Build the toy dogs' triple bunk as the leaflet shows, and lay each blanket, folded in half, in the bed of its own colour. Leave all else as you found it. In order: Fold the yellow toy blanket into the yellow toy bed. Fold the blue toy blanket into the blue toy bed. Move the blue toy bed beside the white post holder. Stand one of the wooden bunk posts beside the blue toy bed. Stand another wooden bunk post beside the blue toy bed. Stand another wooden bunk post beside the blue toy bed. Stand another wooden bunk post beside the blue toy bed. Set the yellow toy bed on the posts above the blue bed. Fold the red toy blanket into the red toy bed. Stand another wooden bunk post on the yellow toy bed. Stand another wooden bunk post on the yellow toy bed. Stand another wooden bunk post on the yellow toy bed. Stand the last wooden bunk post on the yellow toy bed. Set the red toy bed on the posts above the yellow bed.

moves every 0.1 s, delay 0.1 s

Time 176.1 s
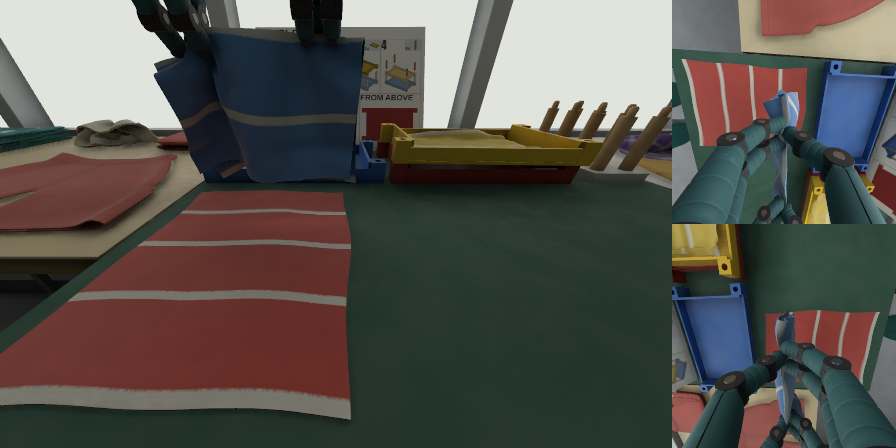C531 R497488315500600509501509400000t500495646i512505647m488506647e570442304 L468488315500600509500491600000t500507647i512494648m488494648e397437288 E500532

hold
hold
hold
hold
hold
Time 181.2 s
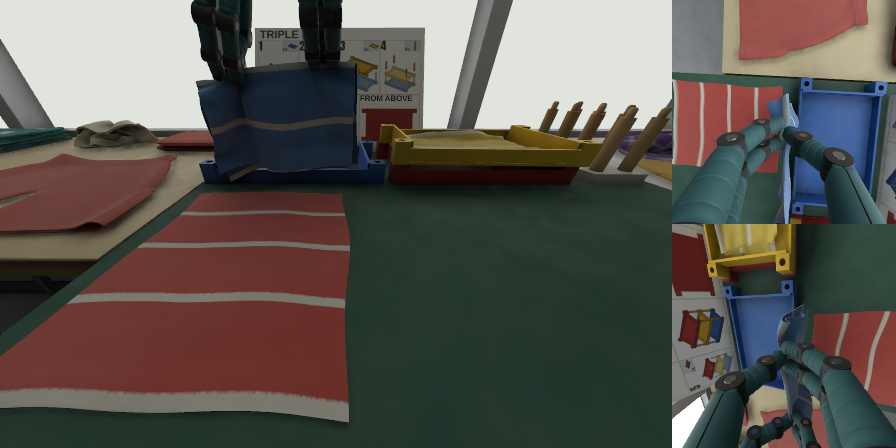C531 R496492336500595532500532405000t500495646i512505647m488506647e569444304 L467494336474597496499504600000t500507647i512494648m488494648e418437299 E500532

R500510517 L500509516
R500509519 L500509518500502500500
R501509519501500500500 L500508520501502500500
R501508519 L500508520501502499500
R501508519501500500500 L500508519502503499500
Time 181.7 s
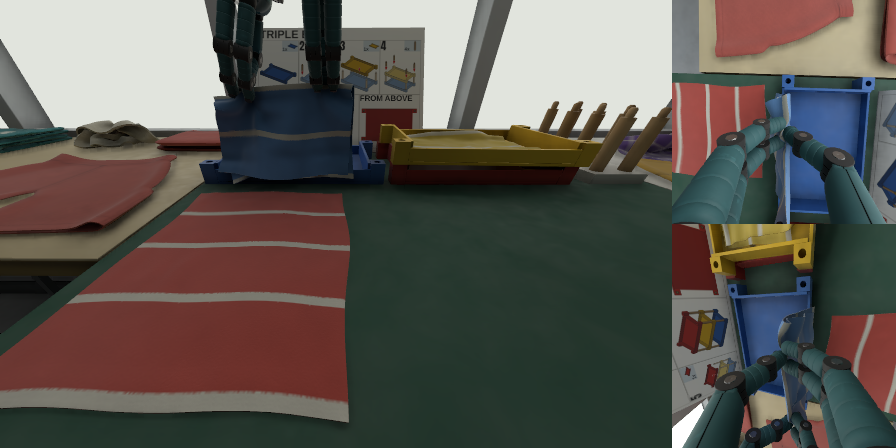C531 R496498345500594533500533406000t500495646i512505647m488506647e568447305 L467499346475597497501503600000t500507647i512494648m488494648e422441301 E500532

R500508519501500500500 L500508519502503499500
R500509519 L500508518502503499500
R500510517502500500500 L499510516502503498500
R500512515 L499511514502503498500
R501513514 L499512513502504498500
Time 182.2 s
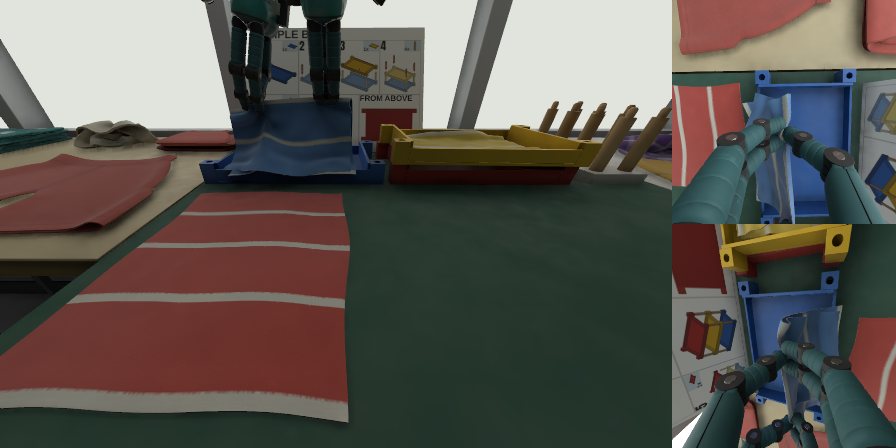C531 R496503356500594535501535406000t500495646i512505647m488506647e565451306 L467504355477597501507500600000t500507647i512494648m488494648e426444303 E500532

R501513513 L500513512503504497500
R500513511501500500500 L500513511503503497500
R500512510 L499512509502503498500
R500511508501500500500 L500511508501503498500
R501507505 L500507505
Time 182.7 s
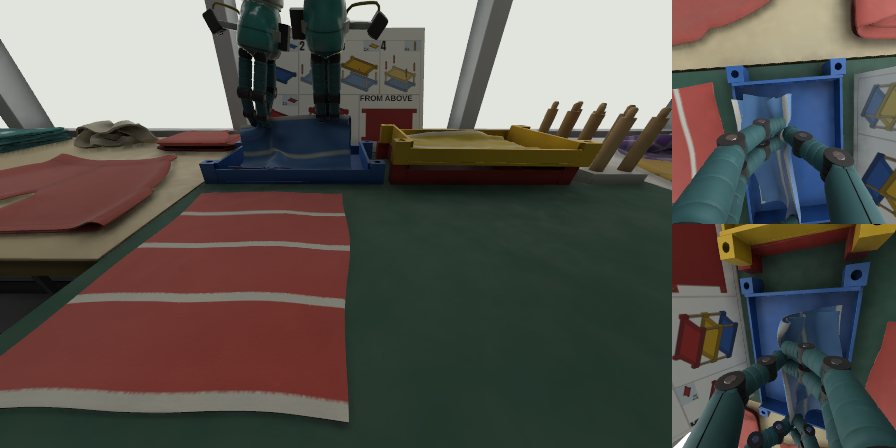C531 R496510362500594535500535406000t500495646i512505647m488506647e562455306 L467511362482598506514496599000t500507647i512494648m488494648e426449303 E500532

hold
R500500500
hold
R500501500
R500504503 L500503503501501499500
R500507507 L500507507502503499500
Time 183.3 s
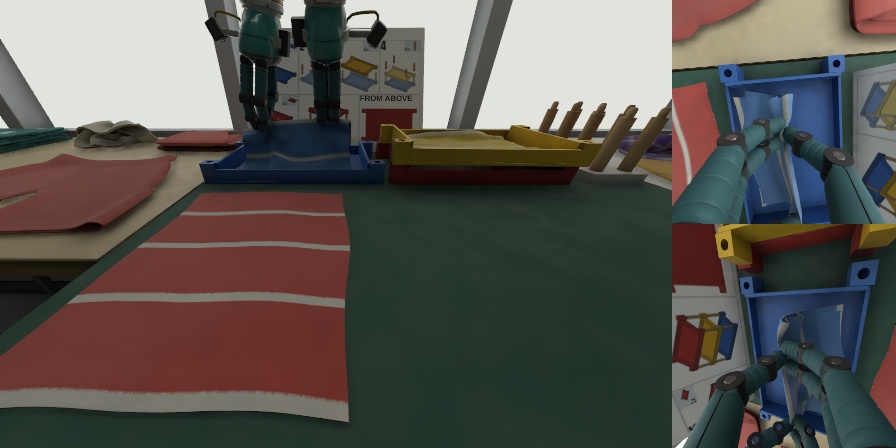C531 R496511363500593536500536407000t500495646i512505647m488506647e562456306 L467512363483598507514496599000t500507647i512494648m488494648e427450304 E500532

R500510509 L499510509502503498500
R501511510499500500500 L499510509502503498500
R501511510 L500510510502503498500
R500511510 L500511510502503498500
R501512511 L500511510502504498500
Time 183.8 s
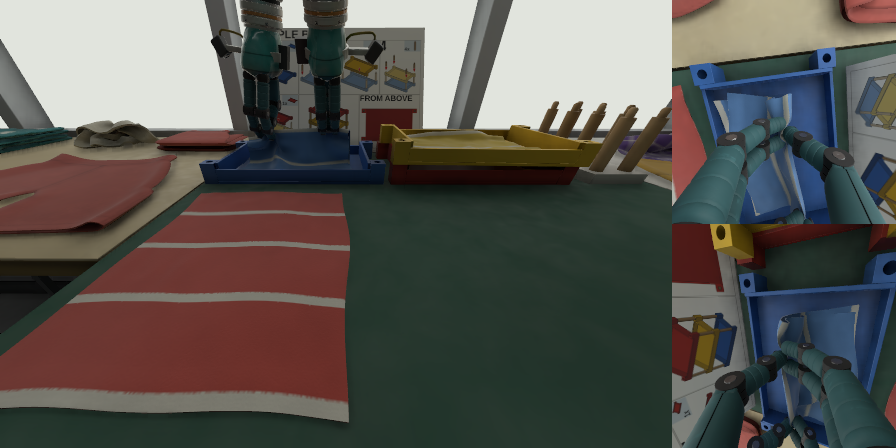C531 R496516368500594535500535406000t500495646i512505647m488506647e558459306 L467517367486598511519492598000t500507647i512494648m488494648e427453304 E500532

R500513511499500500500 L499510511502504498500
R500513511 L499511510503503498500
R500512510499500500500 L499511509503502497500
R501512510498500500500 L500510509502502497500
R500511509 L500509508502501498500
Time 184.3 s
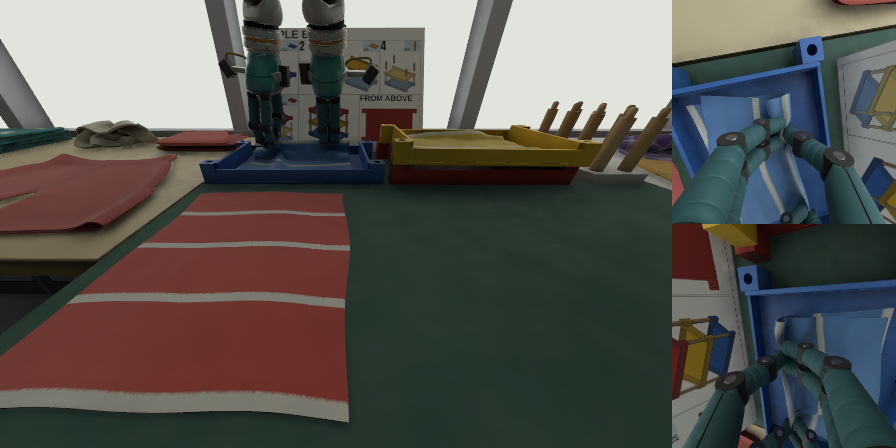C531 R496523374500594533501533406000t500495646i512505647m488506647e553463306 L467523373491598516525487596000t500507647i512494648m488494648e427457304 E500532

R501510508499500500500 L500509507502501499500
R501508507 L499508506502501499500
R500505504 L499504504502501499500
R500502502
hold
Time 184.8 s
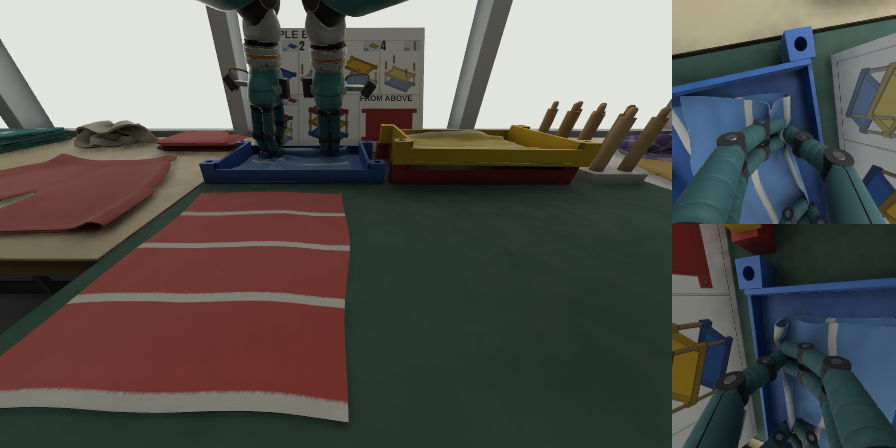C531 R496528378499595531501531405000t500495646i512505647m488506647e547466305 L467527377494598519526483595000t500507647i512494648m488494648e428460304 E500532

hold
Lt500489495m500508496
Rt500504497i500498498m500497497 Lt500494496i500504497m500504497
Rt500494499i500506499m500505499 Lt500504498i500495499m500495499
Rt500488499i500511499m500510499 Lt500510499i500490499m500490499
Rt500487500i500511500m500511500 Lt500511500i500489500m500489500
hold
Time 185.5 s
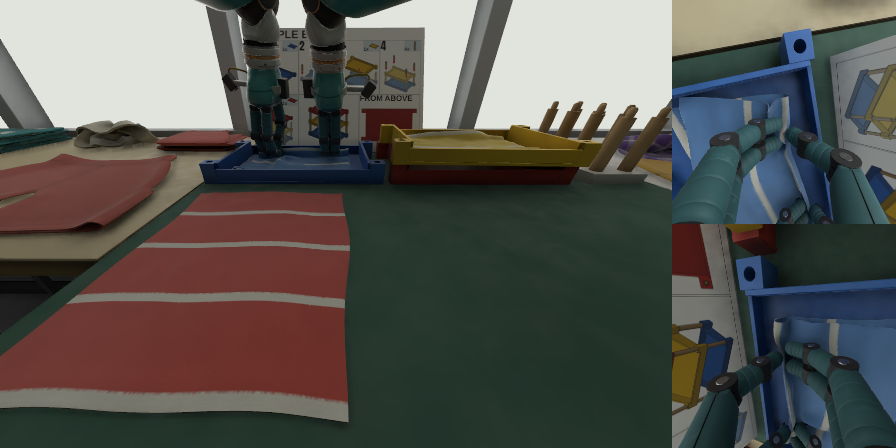C531 R496528378500595531501531405007t500487645i512512646m488511646e547466305 L467527377494598519526483595007t500513645i512489646m488489646e427460304 E500532

Rt500497500m500504500 Lt500503500i500496500
Rm500501500
hold
R500499500
hold
R500499500
L500499500
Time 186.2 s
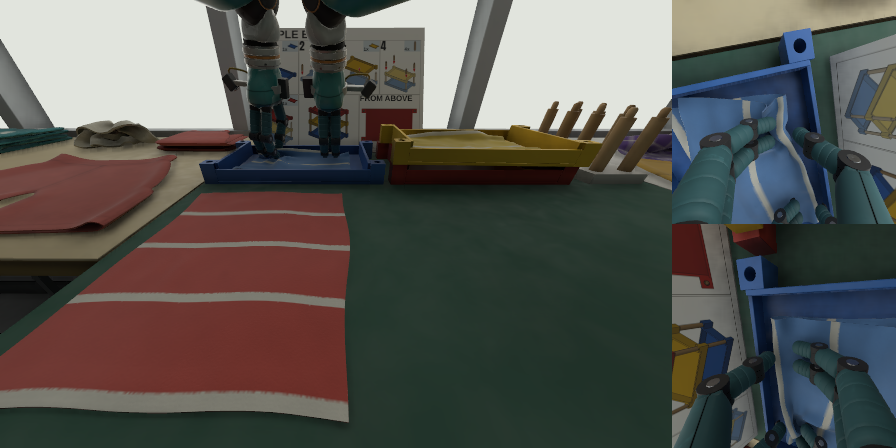C531 R496528378500595531501531405018t500482645i512517647m488517646e547466305 L467527377495598519526483595018t500518646i512483646m488483647e427460304 E500532

R500499500
L500499500
hold
hold
R500493499 L500493500500498499500
R500485498 L500485499500497499500
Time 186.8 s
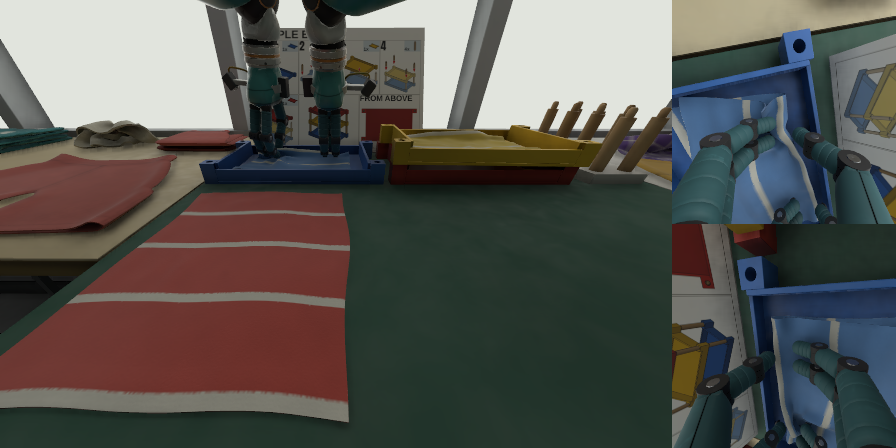C531 R496527378500595531501531405018t500482645i512517647m488517646e547466305 L467527377495598519527483595018t500518646i512483646m488483647e427460304 E500532

R500481498499500500500 L500481497500496499500
R500482496 L500482496500495498500
R501482494498500500500 L498482494500495498500
R502481492497500500500 L497482492501495497500
R504482490497500500500 L497482491501495497500
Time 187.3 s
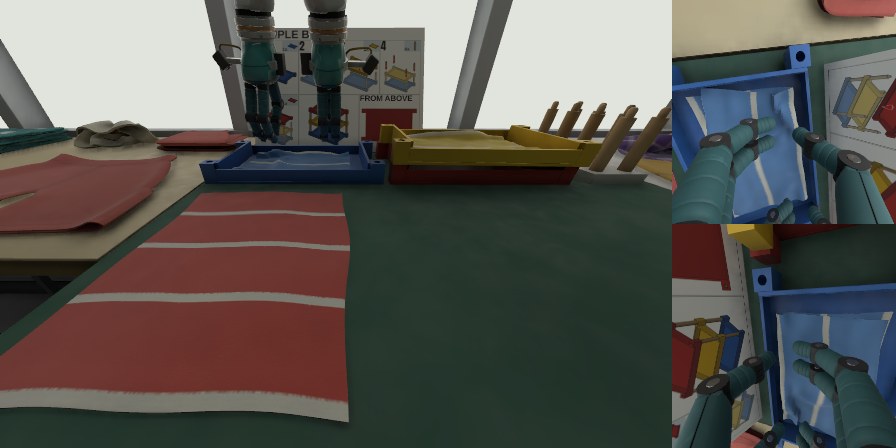C531 R496518376500595530501530405018t500482645i512517647m488517646e549461306 L466518375496598519518482597018t500518646i512483646m488483647e424455304 E500532

R504483488497500500500 L495484490500495497500
R505485488497500500500 L495487489500496497500
R505488488497500500500 L495489489501497497500
R503494492 L497493493
R501498498 L499498498500499500500
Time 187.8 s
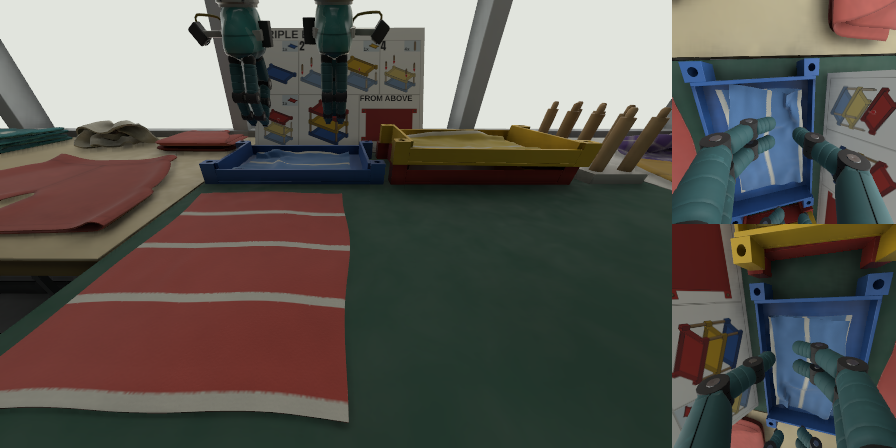C531 R499509369500597525501525403018t500482645i512517647m488517646e555456306 L464509369500598521509479597018t500518646i512483646m488483647e415450300 E500532

hold
hold
L498502502498499500500t500504500i500496500m500496500
L497505503496498500500t500513500i500488500m500488500
L496507503496498499500t500513500i500487500m500487500
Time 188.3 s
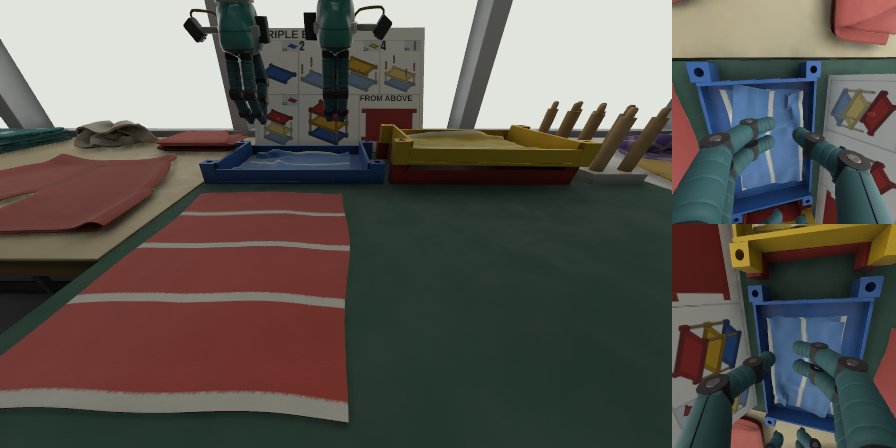C531 R499509369500597524501524403018t500482645i512517647m488517646e556456306 L464509369500598520508480598019t500519646i512482646m488482647e415450300 E500532

L496508503496498499500
L496509504496498500500
L496511504495497500500
L496512504495497500500t500501500
L497512503495497500500
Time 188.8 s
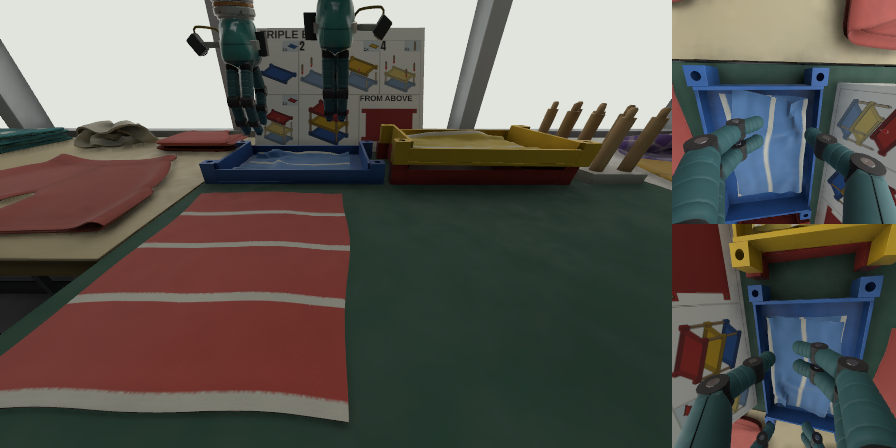C531 R499509369500597524501524403018t500482645i512517647m488517646e556456306 L461514371500599512503489599045t500532646i512470646m488469647e419453302 E500532

L498512503495497500500
L498513503495497500500
L499514503496497500500
L499514502496498500500
L499513501497499500500
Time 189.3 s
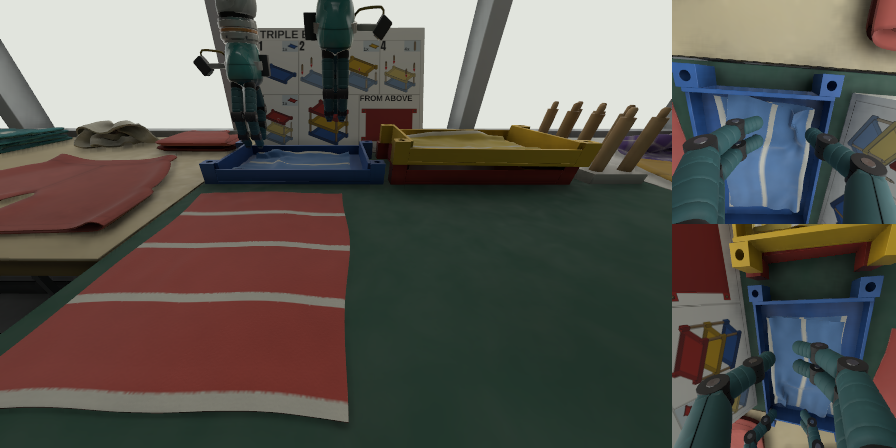C531 R499509369500597524501524403018t500482645i512517647m488517646e556456306 L460521372500600502497498600046t500532646i512469646m488469647e426458304 E500532

L500514501498500500500
L500514502499500500500
L500513501499500500500
L500507500
L500502500
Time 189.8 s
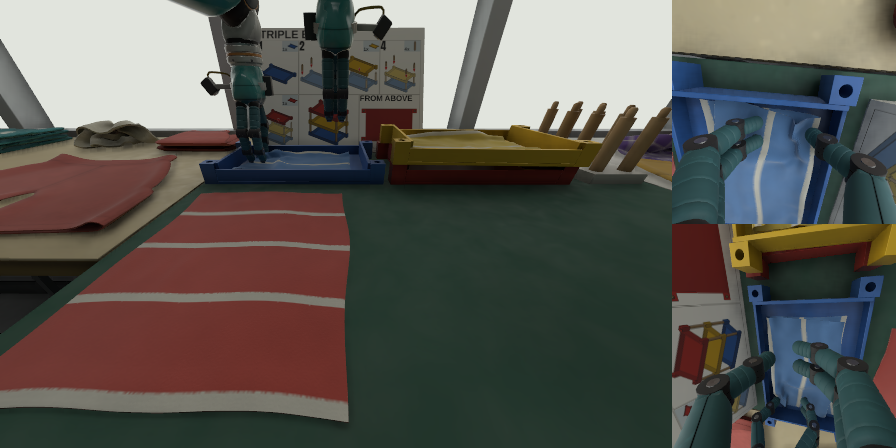C531 R499509369500597524501524403018t500482645i512517647m488517646e556456306 L460529373500600498496502600046t500532646i512469646m488469647e432463305 E500532

hold
hold
Li500481500m500486500
hold
hold
hold
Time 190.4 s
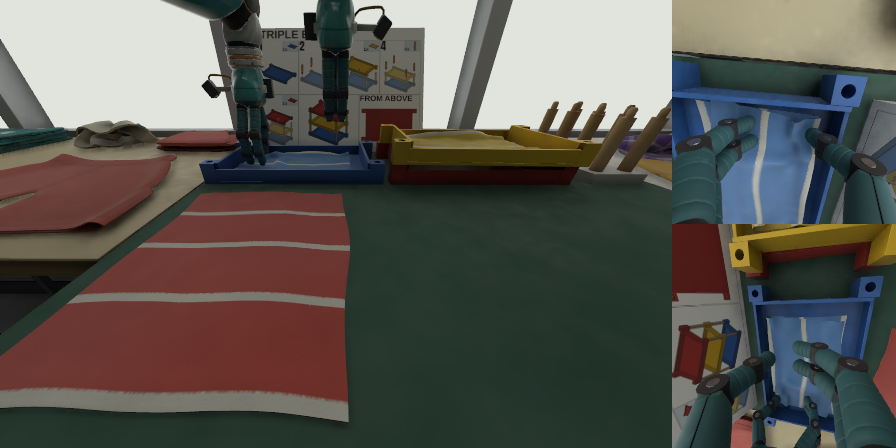C531 R499509369500597524501524403018t500482645i512517647m488517646e556456306 L460529373500600498496502600056t500532645i512457647m488460647e432463305 E500532

Li500498500
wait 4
L500495500i500508500m500508500
L500490500501500500500i500512500m500512500
L500487499i500512500m500512500
L500489498501500500500i500512500m500505500
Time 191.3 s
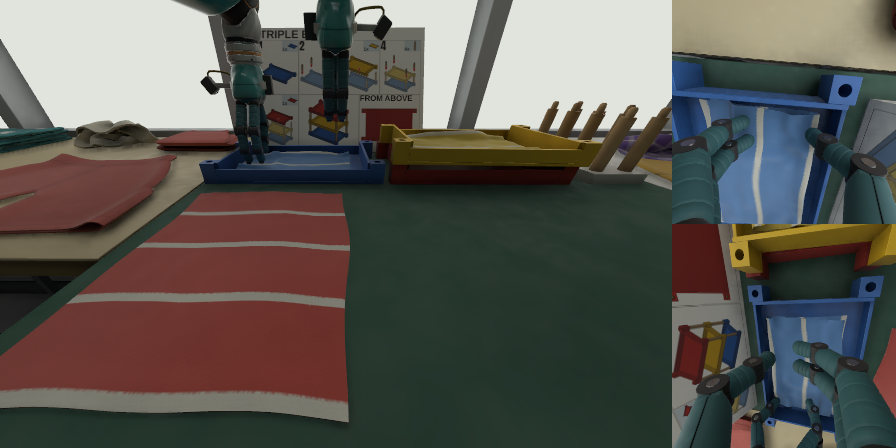C531 R499509369500597524501524403018t500482645i512517647m488517646e556456306 L460527373500600498497502600056t500532646i512457647m488461647e431462305 E500532

L500493497501500500500i500505500m500504500
L500497495i500505500
L500499493500501500500t500490498i500507499m500509499
L499500491t500499500i500502500m500501500
L499501488500501500500t500502500m500499500
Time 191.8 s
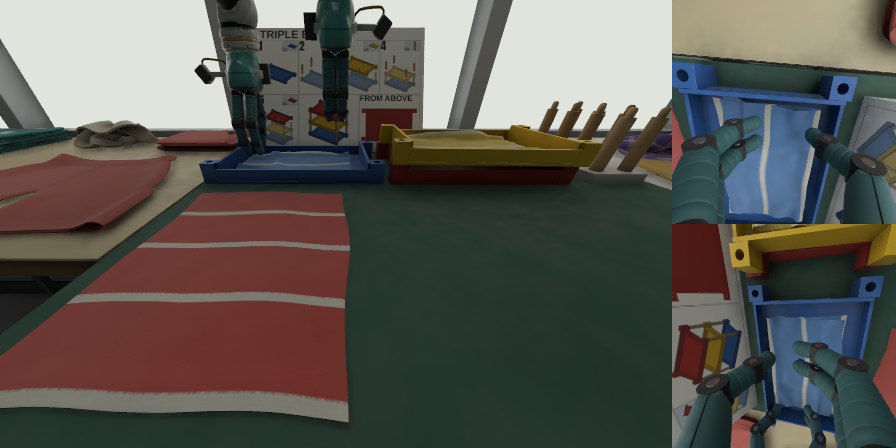C531 R499509369500597524501524403018t500482645i512517647m488517646e556456306 L460523370500600500497500600044t500530645i512469647m488470647e426460304 E500532

L498501486500502500500
L498500486
L499500487
L500500492
hold
